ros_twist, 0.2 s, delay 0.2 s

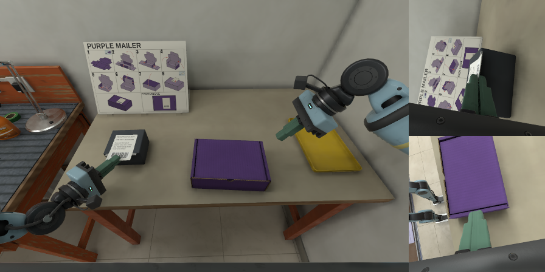R 499 -217 183, 1 50 -87, 100 -3 -1, 0. L 485 282 81, 88 -46 -15, -14 6 -99, 0. Base. Head 0 49. Camera 171 0 553, 66 0 -75, 0 -100 0

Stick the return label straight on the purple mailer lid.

right_twist: {linear: {x: 0.071, y: 0.196, z: 0.024}, angular: {x: 0.01, y: 0.02, z: -0.04}}
right_gripper: {position: 0.000}
left_twist: {linear: {x: -0.060, y: -0.090, z: 0.154}, angular: {x: 0.00, y: 0.00, z: 0.00}}
left_gripper: {position: 0.000}
cmd_vel: {linear: {x: 0.000, y: 0.000}, angular: {z: 0.00}}
head: {pan: 0.00, tilt: 0.00}
